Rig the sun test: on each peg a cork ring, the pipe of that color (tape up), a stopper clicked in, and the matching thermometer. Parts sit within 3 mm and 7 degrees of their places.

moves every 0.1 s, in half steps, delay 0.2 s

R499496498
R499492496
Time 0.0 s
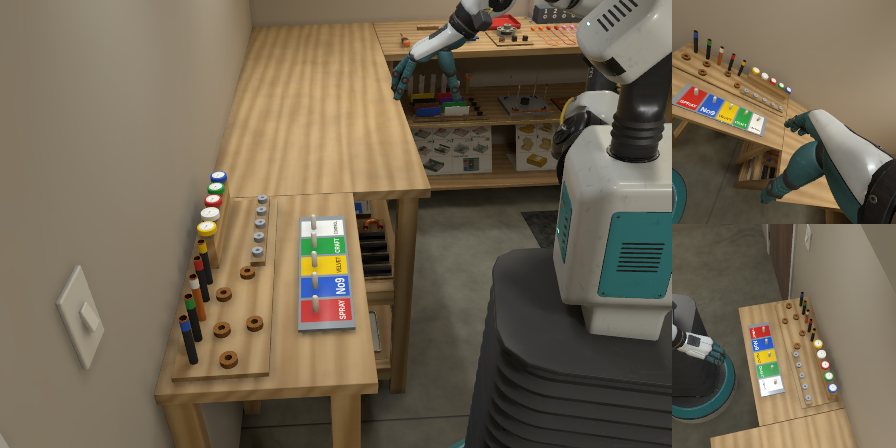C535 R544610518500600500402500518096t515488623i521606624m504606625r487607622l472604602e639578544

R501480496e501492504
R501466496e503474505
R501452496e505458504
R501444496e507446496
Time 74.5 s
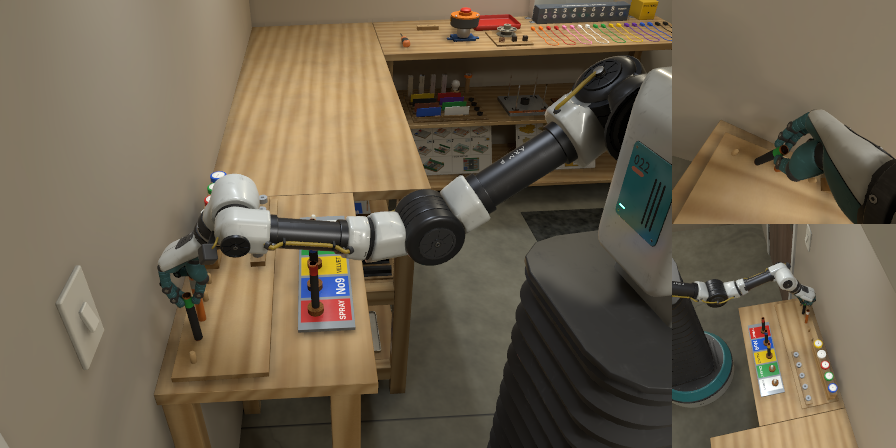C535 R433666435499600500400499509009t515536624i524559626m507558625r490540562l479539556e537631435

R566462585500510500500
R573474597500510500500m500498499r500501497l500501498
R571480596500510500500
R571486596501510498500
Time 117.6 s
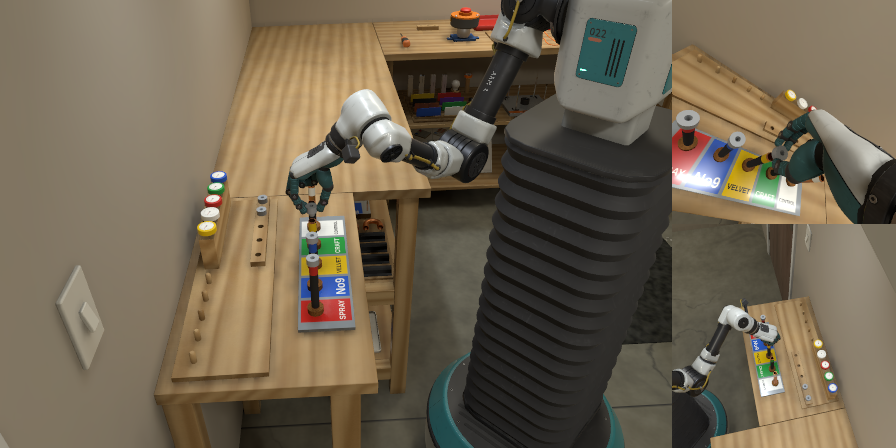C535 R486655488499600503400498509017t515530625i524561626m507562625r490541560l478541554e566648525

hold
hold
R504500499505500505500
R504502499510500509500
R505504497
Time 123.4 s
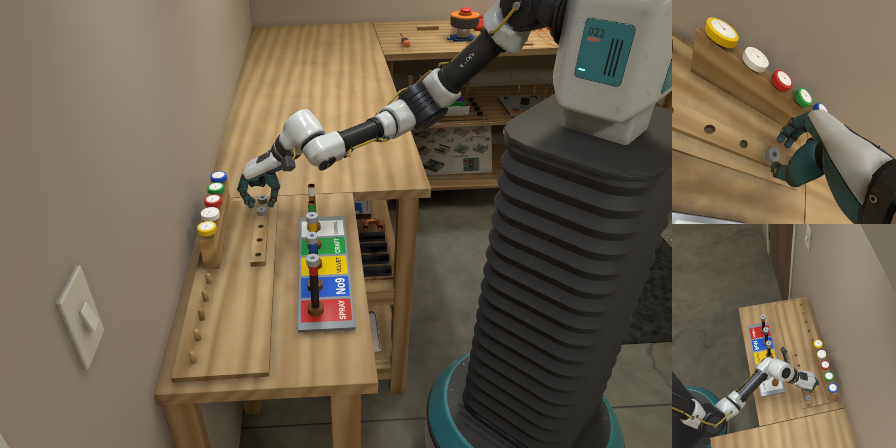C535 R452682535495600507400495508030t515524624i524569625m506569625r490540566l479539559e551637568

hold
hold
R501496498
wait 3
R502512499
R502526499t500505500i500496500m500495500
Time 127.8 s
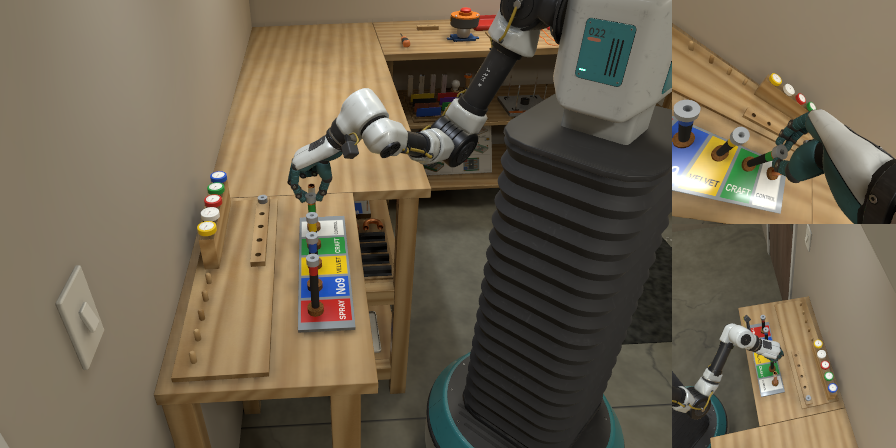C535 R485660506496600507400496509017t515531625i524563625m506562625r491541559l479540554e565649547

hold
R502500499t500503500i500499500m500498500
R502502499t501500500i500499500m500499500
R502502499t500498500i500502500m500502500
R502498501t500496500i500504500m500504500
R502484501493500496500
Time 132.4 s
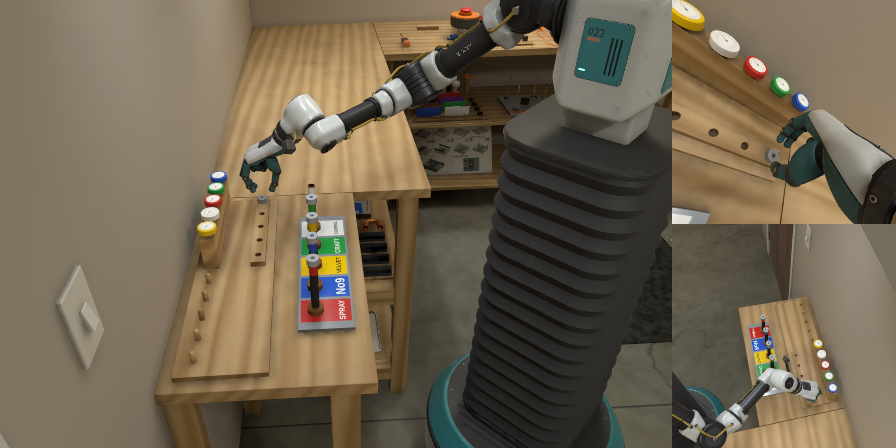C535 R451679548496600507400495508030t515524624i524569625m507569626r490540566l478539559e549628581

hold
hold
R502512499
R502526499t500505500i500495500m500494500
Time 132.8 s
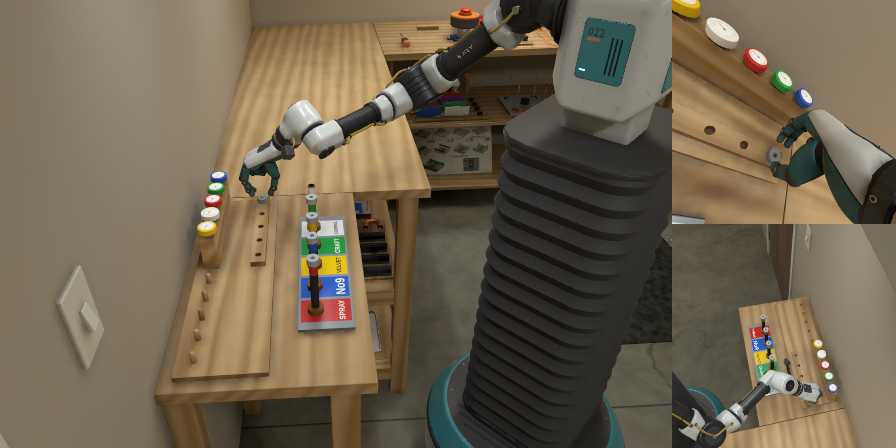C535 R451682548495600507400495508030t515524624i524569625m507569626r490540566l478539559e550630580

R503526497
R501512498t500505500i500494500m500494500
Rt500505500i500494500m500494500
R502498501i500494500m500494500
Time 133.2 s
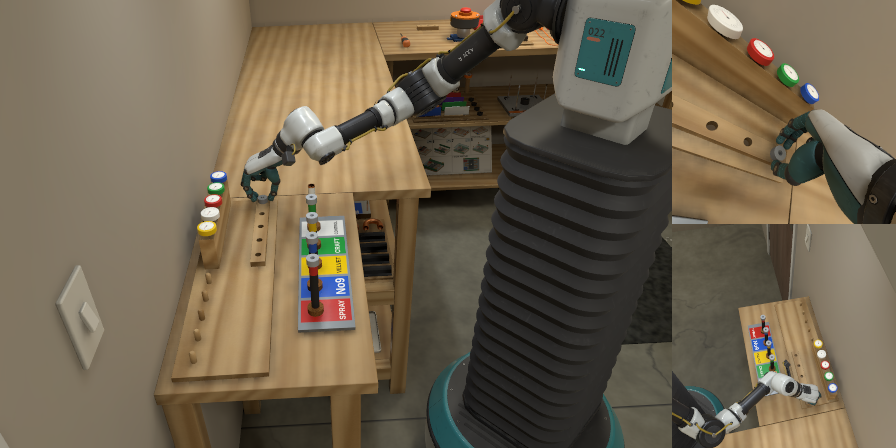C535 R451686548496600507400495508023t515528624i524566626m507565626r490540566l478539559e551632578

Rt500501500i500498500m500498500
Rt500505498i499498499m499498498r500500499l501500499
R502496499t500507498m499498498r500500497l501500497
R502482499t500509498i499496499m500496498
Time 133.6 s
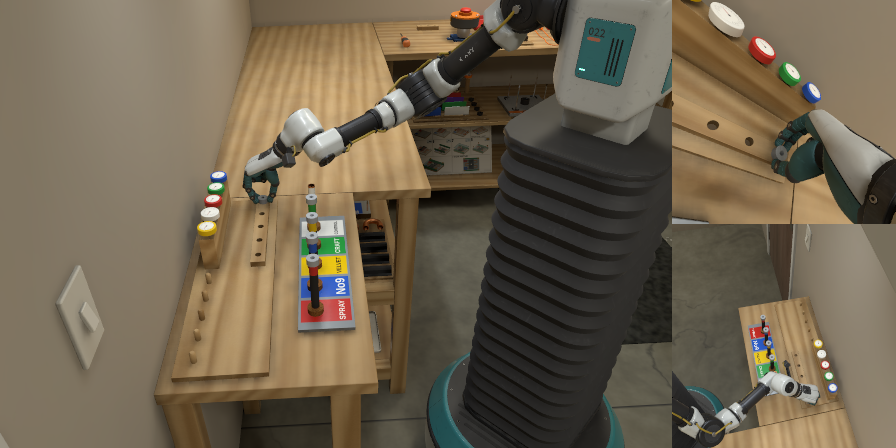C535 R451687548495600507400495508018t515528625i524561626m507561626r490540566l478539559e551632577

R505464495r500500497
R529442479r500500497l500500498
R554428461498500499500
R571422447497500497500
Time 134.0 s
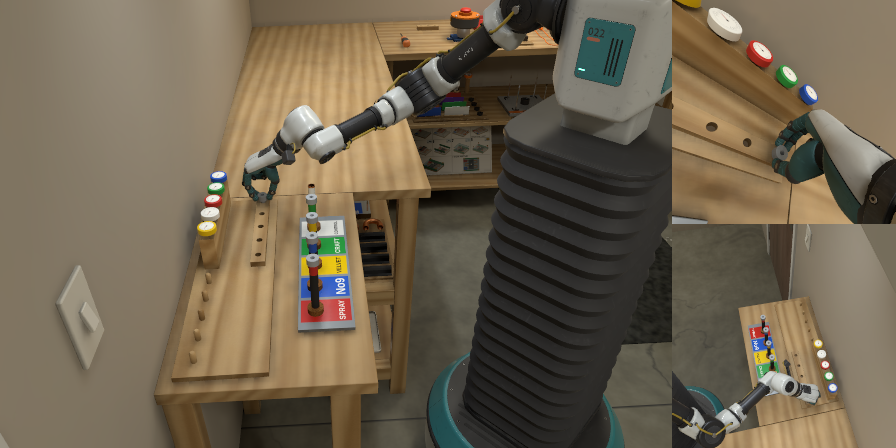C535 R451684548495600507401495509017t515530625i524562626m507561625r490540563l479539557e551631579

R576426444497500497500r500501498l500501498
R576430442497500497500
R577432440497500497500
R571438445497500495500
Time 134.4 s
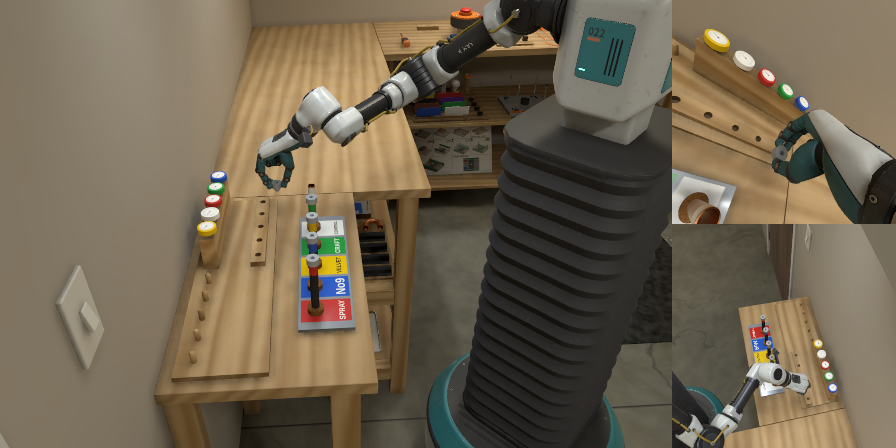C535 R463670539496600505400495509017t515530625i524562626m507561625r490540561l479540555e552625588

R566448450497500495500
R553462457497500497500
R541476466
R524492480
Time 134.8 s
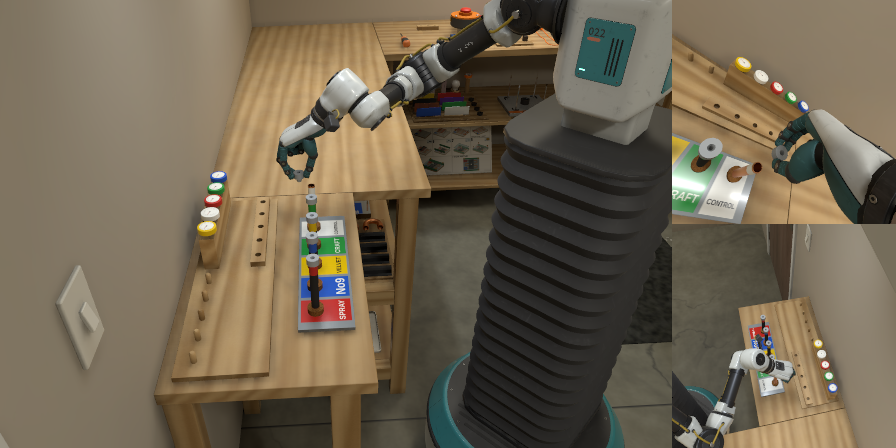C535 R478658528498600503400497509017t515530625i524562626m507561625r490541560l479540554e552625588

R511506491
hold
R501502498
R501498498
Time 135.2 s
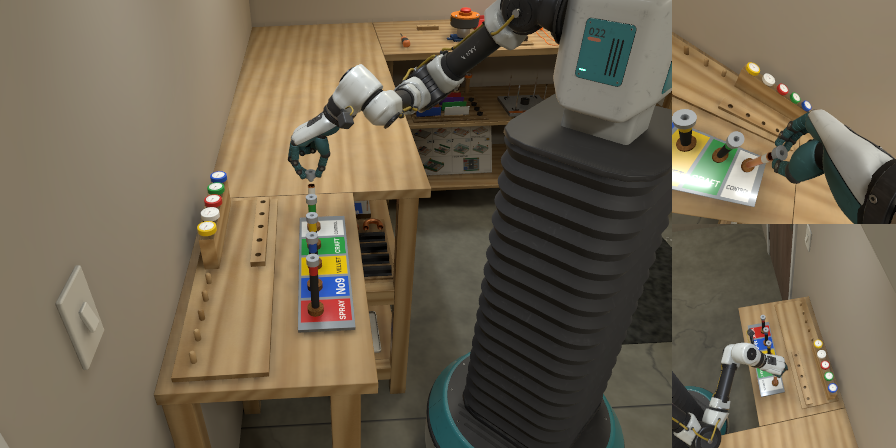C535 R483656524498600502400498509017t515530625i524562626m507561625r490541560l479540554e555631583

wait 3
R501498496
hold
R501498496
hold
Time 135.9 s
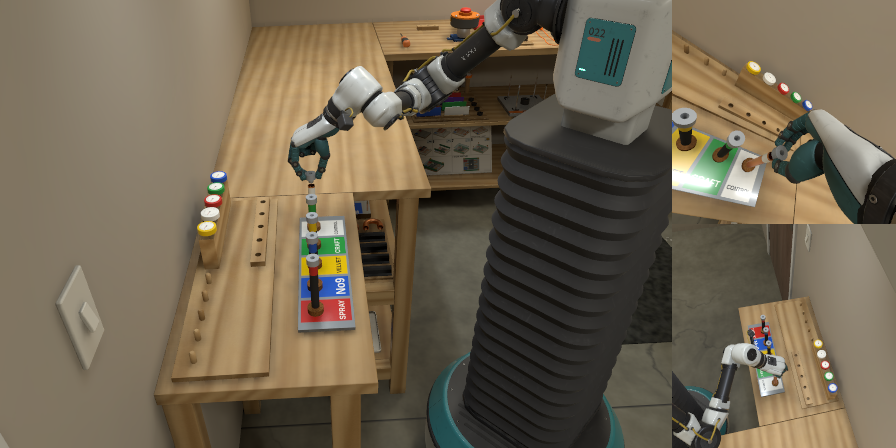C535 R483656524498600502400498509017t515530625i524562626m507561625r490541560l479540554e555632583

Rt502508498i499495498m499496499r499501499
hold
R501500498
R501506496
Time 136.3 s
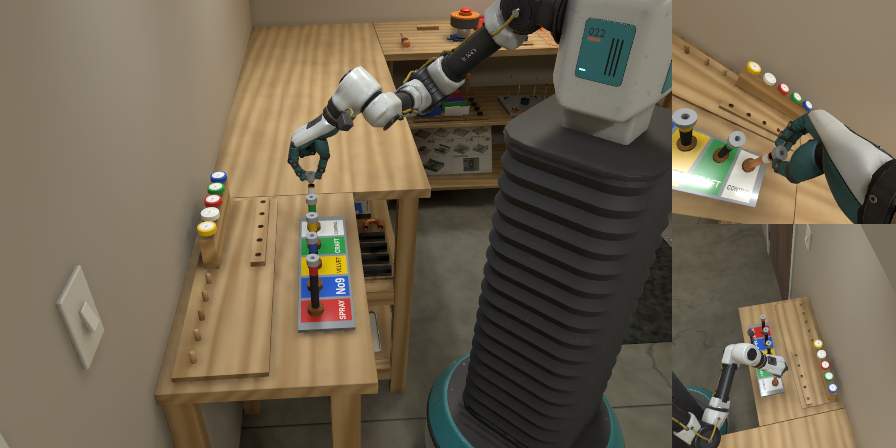C535 R483656523498600502400498509017t515530625i524561626m507561626r490541559l479540554e555632582

R503512497
R503510497t500506498i500496499m500498499
R501508498r500500501l500500501
R501506498
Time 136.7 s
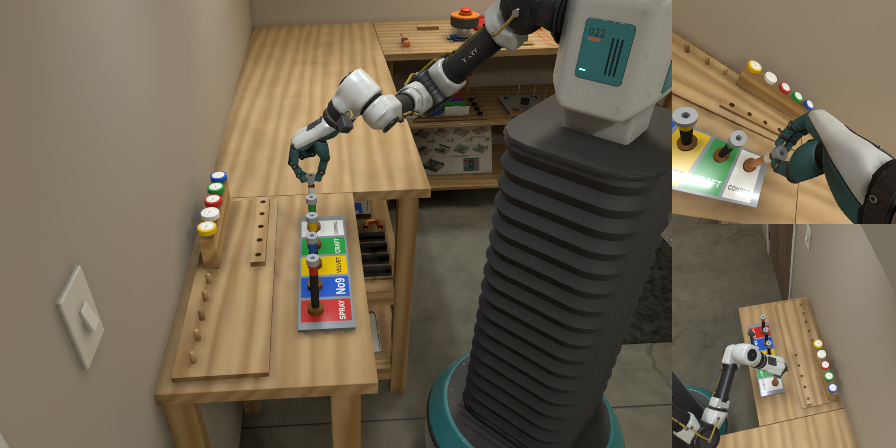C535 R483658523498600502400498509016t516530625i524561625m506560626r490542559l478540554e556634582

R501506496t499506499
hold
hold
hold
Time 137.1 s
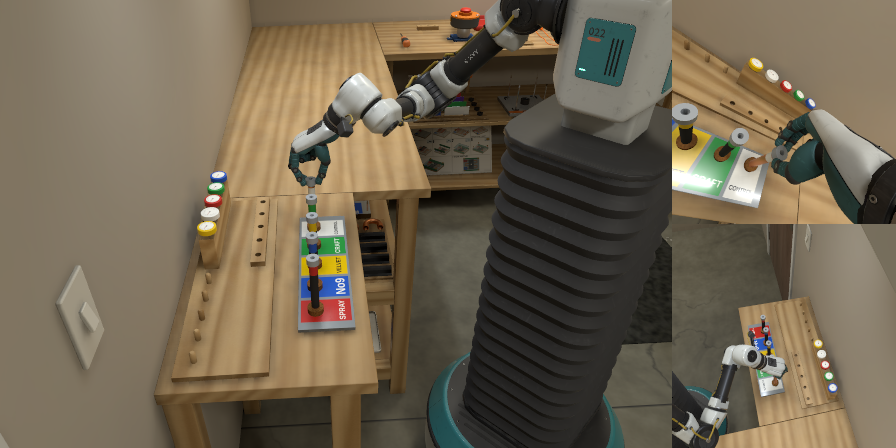C535 R483660523498600502400498509017t516529624i524561625m506561626r490542560l478541554e557635581

R502500499t501505499i499498500m500498500
R502502499t500502500i500499500m500499500
R502502499t500499500i500501500m500501500
R501498498t500497500i500503500m500503500
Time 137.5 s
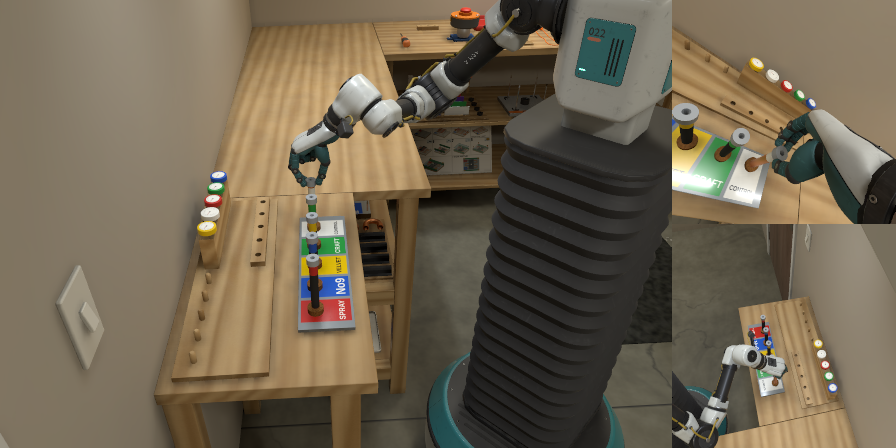C535 R483660523498600502400498509017t515529625i524561626m506561626r490542560l478541554e558635581

R502484499499500498500t500496500i500505500m500505500
R504470499495500496500
R504474499t500499500m500504500r500500502l500500502
R502488499t500501500
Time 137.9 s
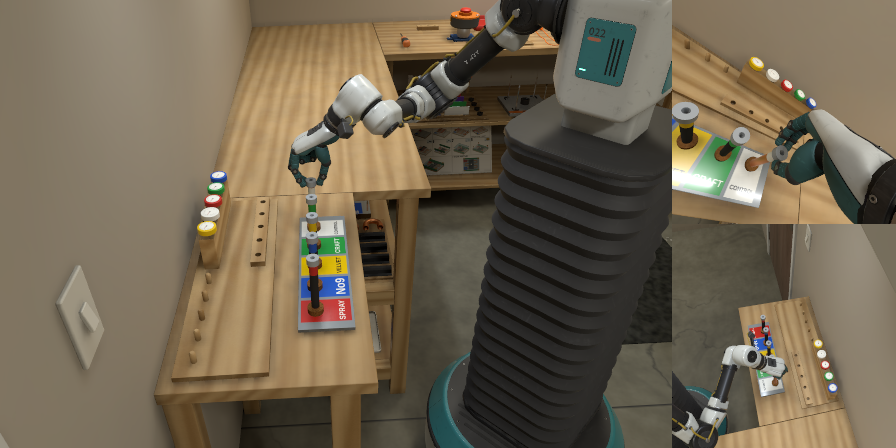C535 R484660523499600502400499509022t515526625i524564626m506563626r490542560l478541554e557634581

hold
Rt500508500i499493500m500494500r500498505l501499504
hold
Rt500507499i499493499m500494499
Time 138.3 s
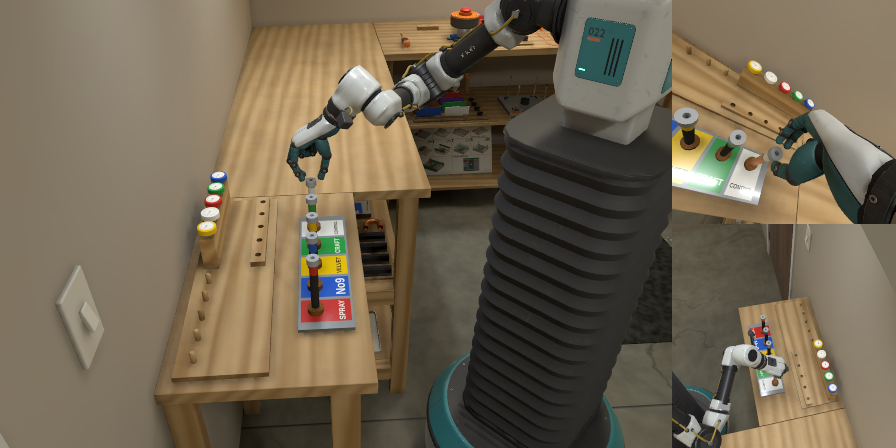C535 R484657524500600500400500509026t515526625i524566626m506567626r490542562l478540556e554630585

Rt500506499i500493499m500494499r500500501
Rt500505500i500494500m500494500
hold
Rt500504500i500495500m500495500
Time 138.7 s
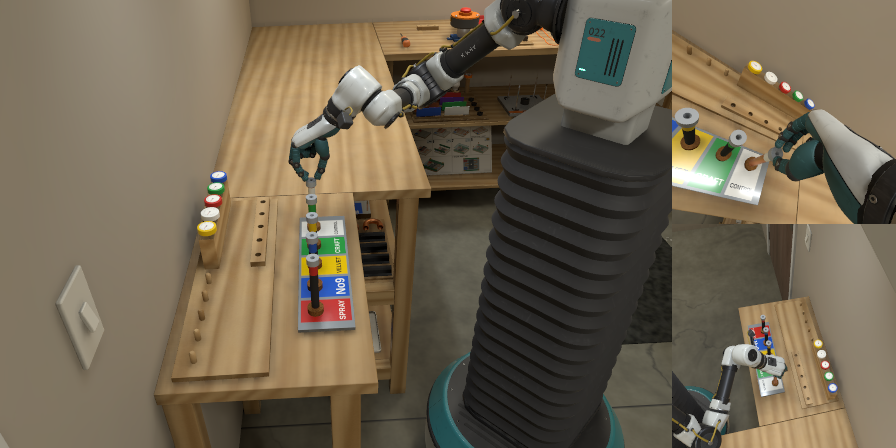C535 R484657523500600500400500509010t515534624i523558625m506560625r490540566l479539560e554630585

Rt500505500i500495500m500494500
R501500496t500505500
R501510496t500502499i500498499m500499499
R503522497t501507498i499495498m500497498r500501498l500500498
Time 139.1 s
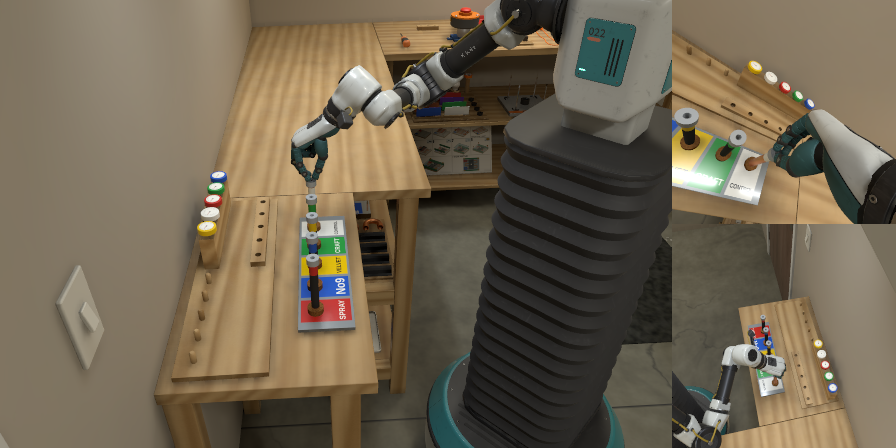C535 R484657524500600500400500509000t515539625i524552626m506553626r490540566l479539560e554630585

R502532499r500500497
R502542501l501500497
R501542502r500500497
R501540502r500500497l501501498
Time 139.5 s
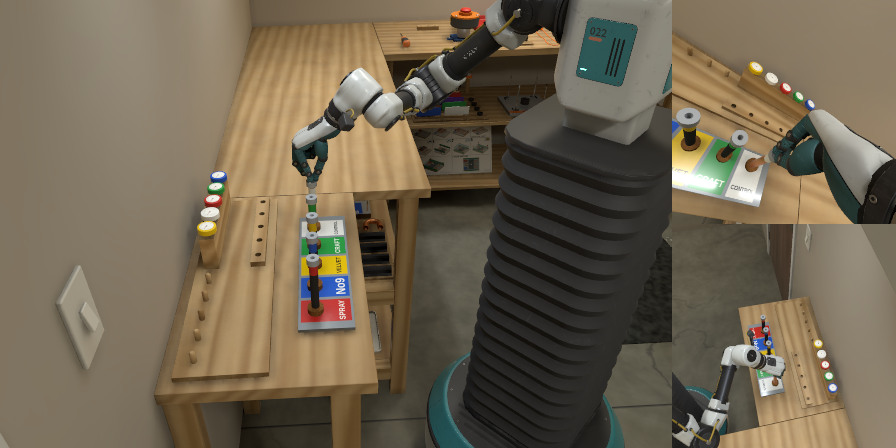C535 R484658523498600500400498509000t514539625i523546624m506549624r490540565l478539558e556632584

Rl500500498
Rr500501498l500500498
R504536501
R504512501
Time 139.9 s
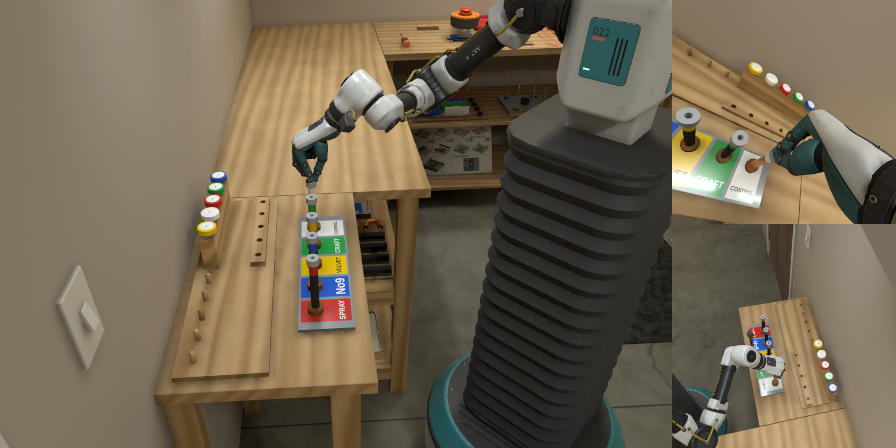C535 R484658523497600500400497508000t513539625i523545624m506548623r490540561l479540556e556632583

R498484501t502508498i500502501r500501499l500501499
R471466498500506500500t502500499i502511503m500507502r500500501l500501500
R444458493499510504500t501487500i503519503m501519502r500500502l500500502
R424470489499512504500t501477500i501525501m500523501r500500504
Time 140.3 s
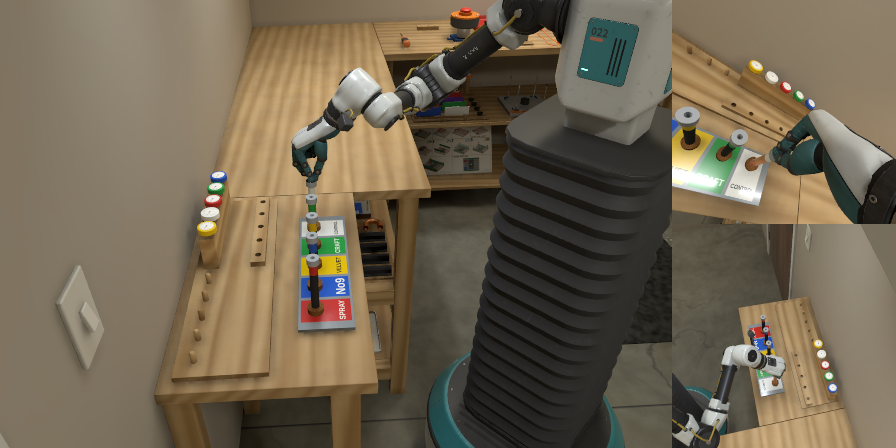C535 R483657523500600500400500509000t514540625i523547624m506549624r490541560l479540554e554630584

R416488489500512506500t500478500i501521500m500522500l501498503
R411502490500512506500i499516498r500500502l501499503
R409508491500512506500i499507499r500500502
R409512491498512506500i499503499
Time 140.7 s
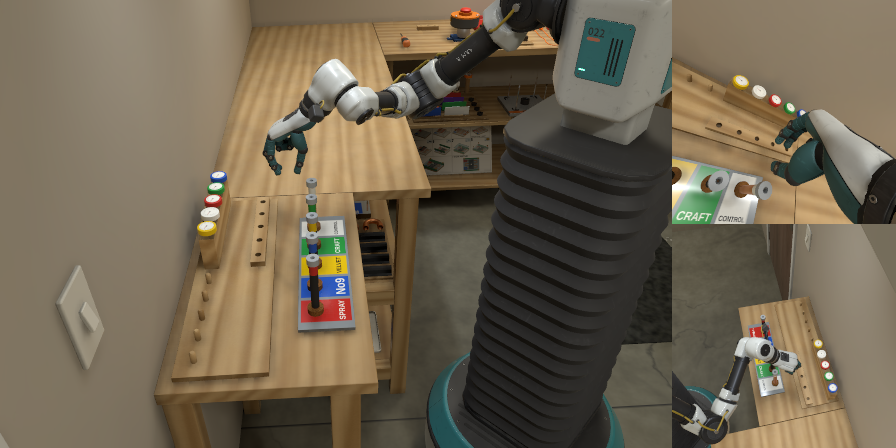C535 R469652522498600499401498516034t515522625i525570627m506572626r490541563l478540557e548633573

R410516494498514506500l500500501
R412520494500514506500r500499501
R415520493500512508500
R423522493500512508500
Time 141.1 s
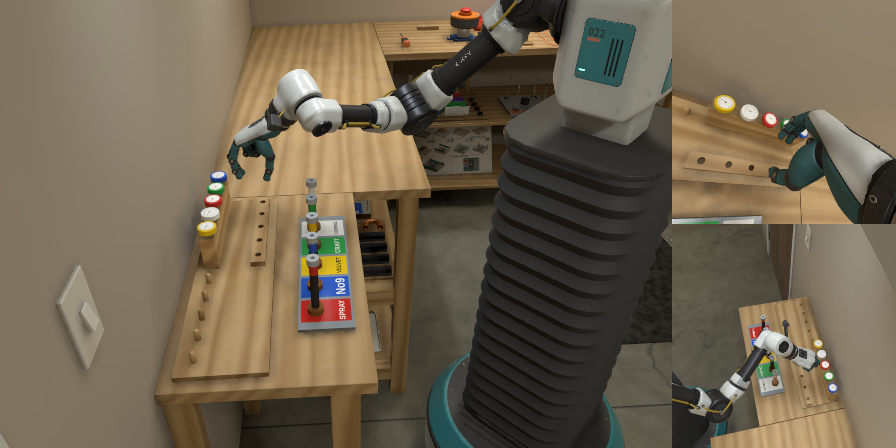C535 R450655521495600499403495525046t515516624i524577626m506578625r490541565l479539559e542633555

R431522495500510506500
R447522498501508504500
R461518499499506504500
R482516499499504504500
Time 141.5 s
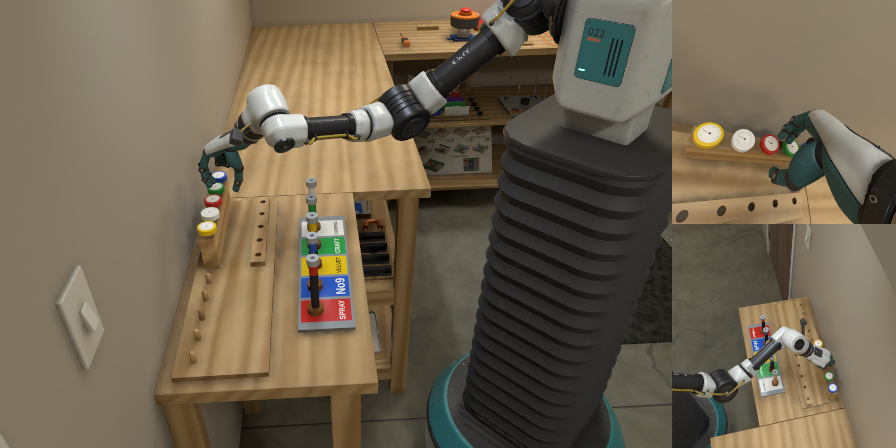C535 R433660520492600499406492533046t515516624i524577626m506578625r490540566l479539559e536628540

R496510501
R504506501
hold
hold
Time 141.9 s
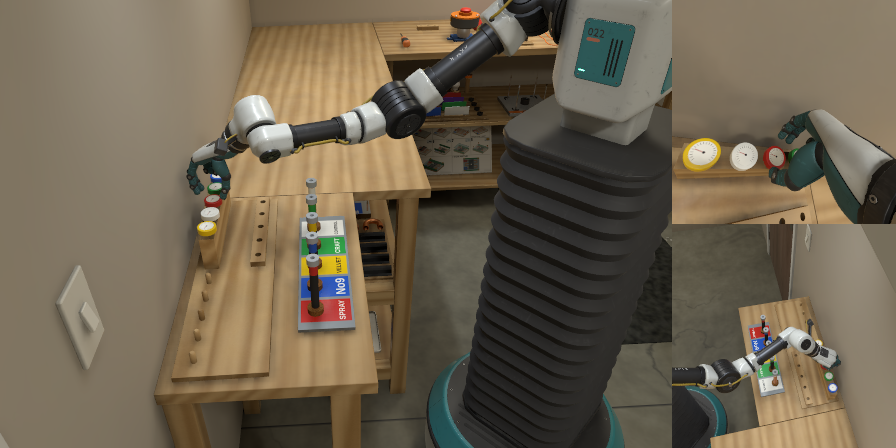C535 R427664519490600499407491536046t515516624i524577626m506578625r490540566l479539559e533624534

hold
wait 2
R503494503
R505494504
hold
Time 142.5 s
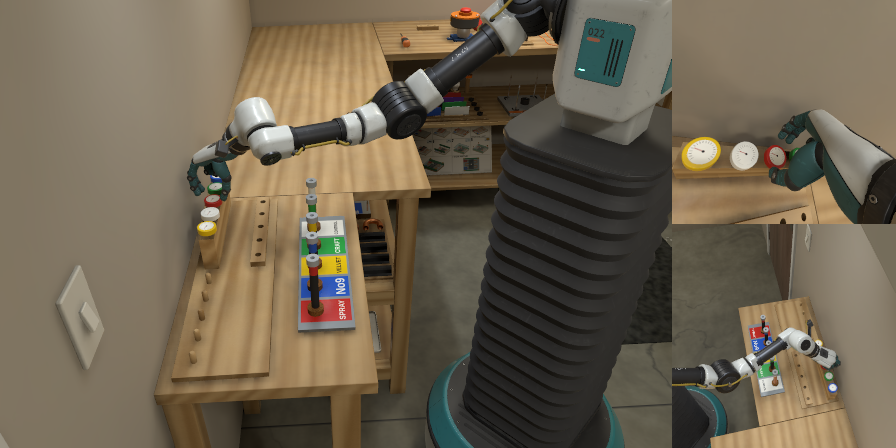C535 R427665519490599499407491536046t515516624i524577626m506578625r490540566l479539559e533624534

hold
hold
R504510501
R504524501t500505500i500495500m500495500
R504526501
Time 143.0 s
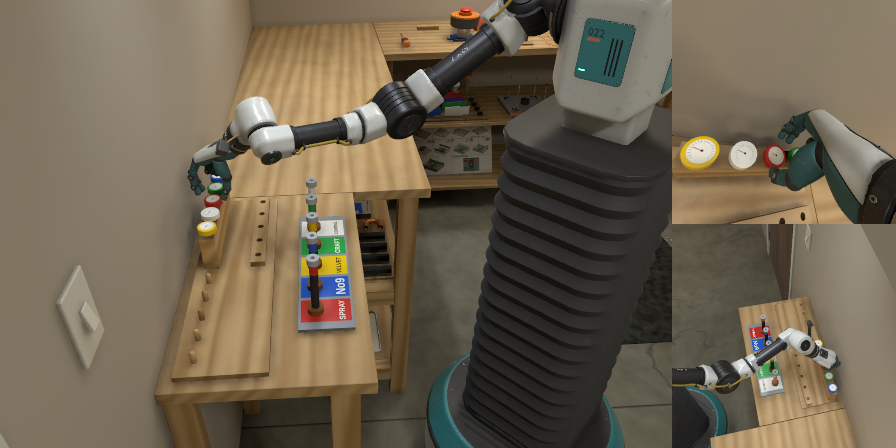C535 R428665520490599499407491536046t515516624i524577626m506578625r490540566l479539559e533625535

R504512501t500505500i500494500m500495500
R504502499t500504500i500494500m500495500
Rt500504500i500494500m500495500
Rt500499500i500499500m500495500
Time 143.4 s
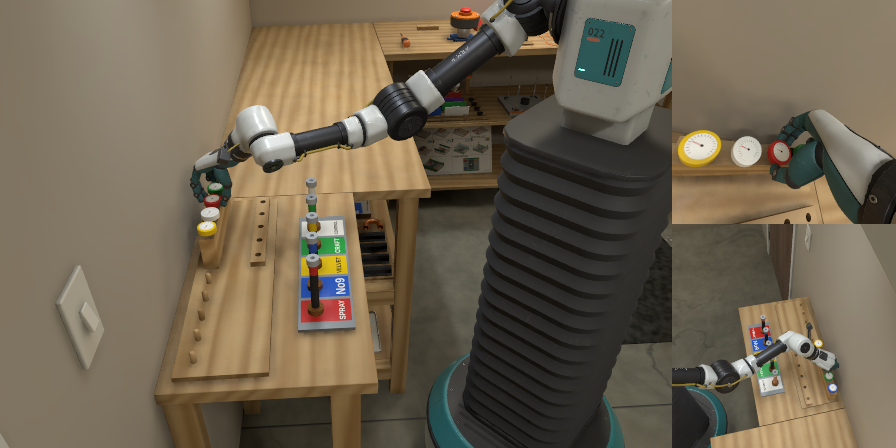C535 R428670520490599499407491536037t515521624i524572626m506573625r490540566l479539559e534625534

Rt501503499i499498499m500499499
R504490499t501507499i499496499m500499499r500500498l500501498
R502456499r500500497l501500497
R502416501
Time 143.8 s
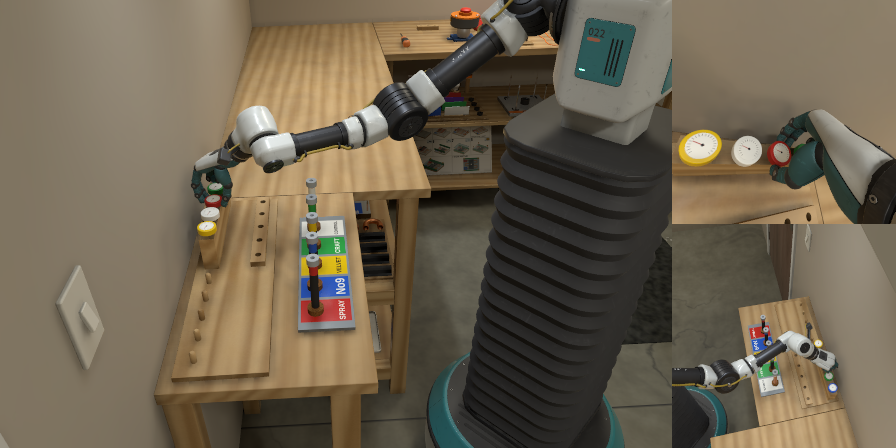C535 R428670520490599499407491536035t515520624i524570626m506570625r490540566l479539559e534625534

R502390501m500498499r500500497l500500498
R507392498t500506499r500500497l500500498
R522398481
R540410461m500498500r500501498l500501498
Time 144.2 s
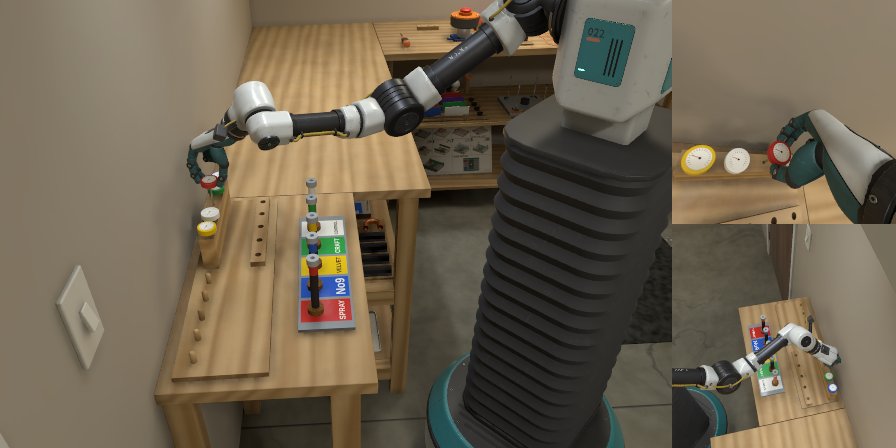C535 R428654520490599499407490536034t515521624i524570626m506570625r490540562l479539556e532623536

R558426439
R568442426
R574458419500502500500r499501499
R577464418
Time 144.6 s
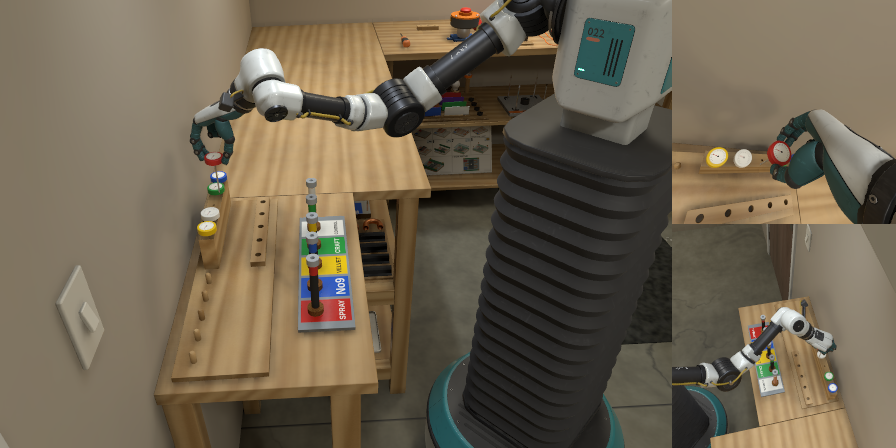C535 R436637511489599499407490536034t515521624i524570626m506570625r490541560l479540554e532623533

R577472418
R577476418
R577482418
R579484416
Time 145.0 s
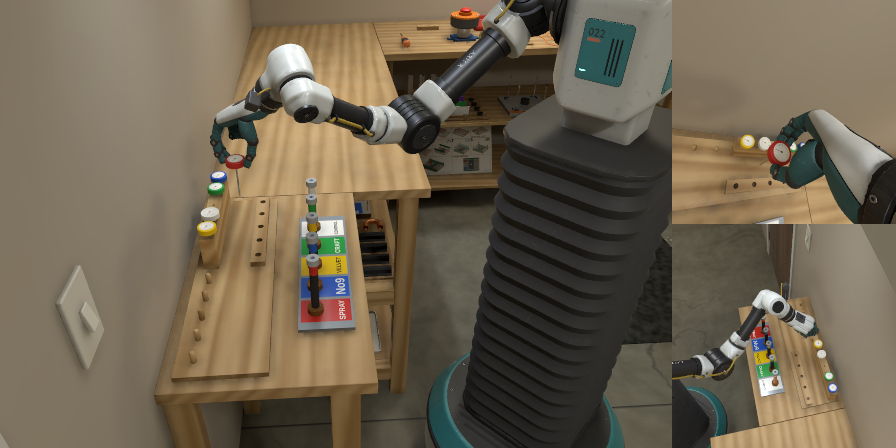C535 R451631494489599499407490537034t515521624i524570626m506570625r490542559l478540554e538626521

R579486416
R579490416
R577496416
R577502418
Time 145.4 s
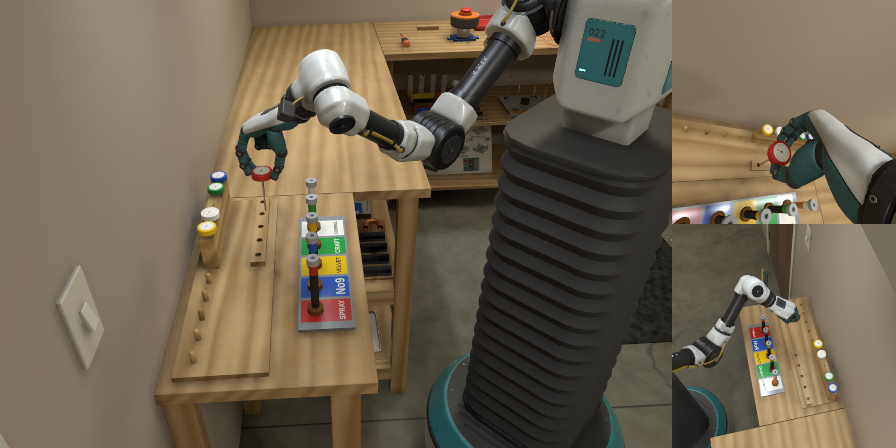C535 R466628477489599499407490537034t515521624i524570626m506570625r490542559l478540554e548628506

R571506424
R564508435
R552510448
R538512461
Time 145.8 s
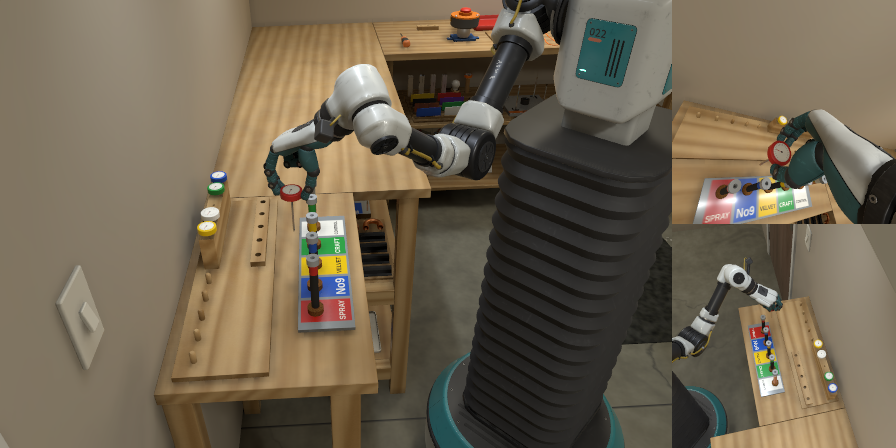C535 R481629460489599500407490537034t515521624i524570626m506570625r490542559l478540554e561628493

R520514479
R508512492
R504506501
R504500501
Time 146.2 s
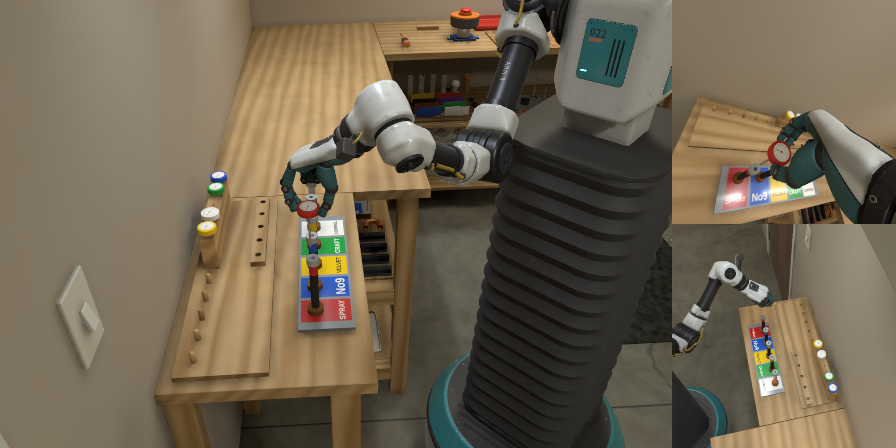C535 R487633453489599500407490537034t515521624i524570626m506570625r490542559l478540554e568628488

R504498499500502500500
hold
hold
R503500503498500499500
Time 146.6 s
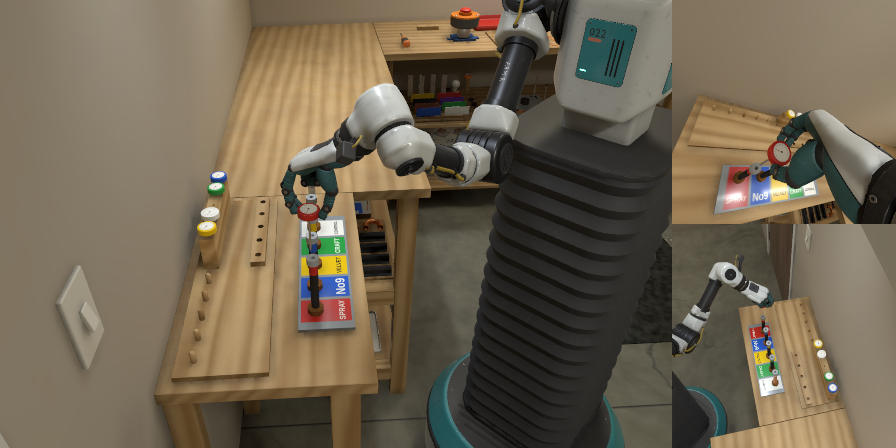C535 R487634453490599500408490537034t515521624i524570626m506570625r490542559l478540554e569628488

R505504505497500497500
R505512504
R504518501
R504522499
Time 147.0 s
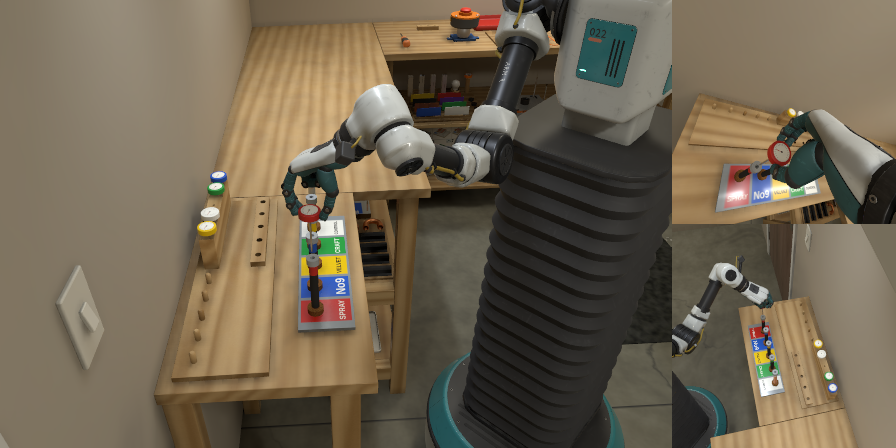C535 R487635454491600498408492538034t515521624i524570626m506570625r490542559l478540554e569629489

R504526501
R502542501
R502560501
R504566501
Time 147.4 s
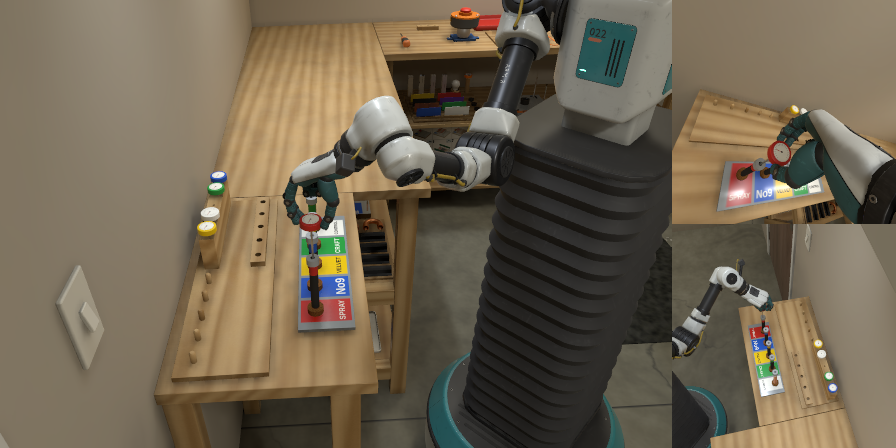C535 R488640454491600498408492537034t515521624i524570626m506570625r490542559l478540554e570631490

R504560501
R502542501
R502524499
hold
